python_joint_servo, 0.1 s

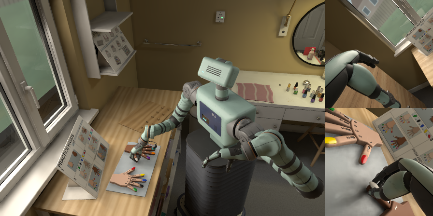R joints 14 20 -15 115 34 -97 58, 469 -208 812, 3 -1 -100, 100 -6 3, 10, tips 12 28 105, 17 51 105, 3 51 106. L joints -4 83 61 123 131 -89 37, 355 364 1250, 38 -18 -91, -82 38 -42, 81, tips 13 10 103, 18 -89 104, 3 -90 105. Torso joints 254. Base. Camera 783 802 1930, -37 -73 -58, -88 47 -3
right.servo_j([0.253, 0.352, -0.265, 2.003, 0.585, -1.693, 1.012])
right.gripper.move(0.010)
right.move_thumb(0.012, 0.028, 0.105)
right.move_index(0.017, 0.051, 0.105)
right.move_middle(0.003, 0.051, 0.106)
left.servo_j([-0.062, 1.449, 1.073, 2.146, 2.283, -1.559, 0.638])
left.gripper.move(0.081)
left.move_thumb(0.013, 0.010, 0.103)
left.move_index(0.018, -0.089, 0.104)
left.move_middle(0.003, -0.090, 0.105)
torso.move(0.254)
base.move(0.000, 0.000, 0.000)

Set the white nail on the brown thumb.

right.servo_j([0.250, 0.354, -0.265, 2.001, 0.583, -1.687, 1.010])
right.gripper.move(0.000)
right.move_thumb(0.013, 0.034, 0.104)
right.move_index(0.017, 0.048, 0.104)
right.move_middle(0.003, 0.050, 0.104)
